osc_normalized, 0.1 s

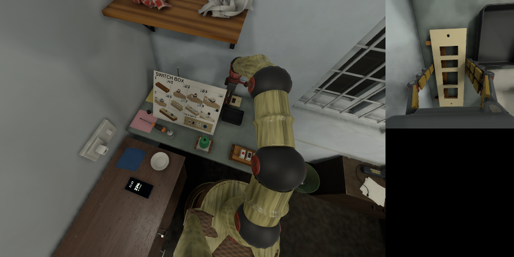R 738 139 27, 1 -1 -100, -100 9 -1, 93. Base. Camera 42 210 851, 43 12 -89, 26 -97 0

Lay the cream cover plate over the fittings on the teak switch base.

[0.000, 0.000, 0.000, 0.011, 0.007, 0.000, -0.19, 0.000, 0.000, 0.000]
